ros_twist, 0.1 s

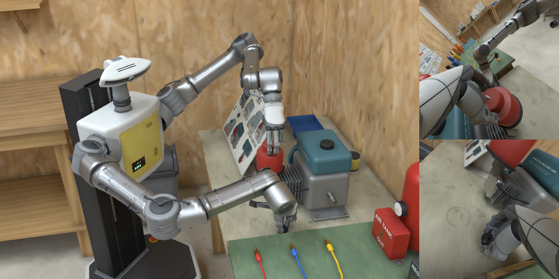R 695 13 19, 0 0 -100, -15 99 0, 27, tips 15 27 134, 26 69 135, 7 71 135, -11 47 60. L 582 146 243, 0 0 -100, -57 82 0, 63, tips 12 -11 134, 26 -89 135, 7 -91 135, -11 -44 72. Base. Camera 1143 -1070 1045, -48 72 -50, 85 53 -5

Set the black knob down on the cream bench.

right_twist: {linear: {x: 0.000, y: 0.000, z: 0.000}, angular: {x: 0.00, y: 0.00, z: 0.00}}
right_gripper: {position: 0.028}
right_thumb: {thumb_x: 0.000, thumb_y: -0.016, thumb_z: 0.000}
right_index: {index_x: -0.001, index_y: 0.011, index_z: 0.000}
right_middle: {middle_x: 0.000, middle_y: 0.011, middle_z: 0.000}
right_ring: {ring_x: 0.000, ring_y: 0.000, ring_z: 0.000}
left_twist: {linear: {x: 0.000, y: 0.000, z: 0.000}, angular: {x: 0.00, y: 0.00, z: 0.00}}
left_gripper: {position: 0.053}
left_thumb: {thumb_x: 0.000, thumb_y: 0.000, thumb_z: 0.000}
left_index: {index_x: 0.000, index_y: 0.011, index_z: 0.000}
left_middle: {middle_x: 0.001, middle_y: 0.011, middle_z: 0.000}
left_ring: {ring_x: 0.000, ring_y: 0.000, ring_z: 0.000}
cmd_vel: {linear: {x: 0.000, y: 0.000}, angular: {z: 0.00}}
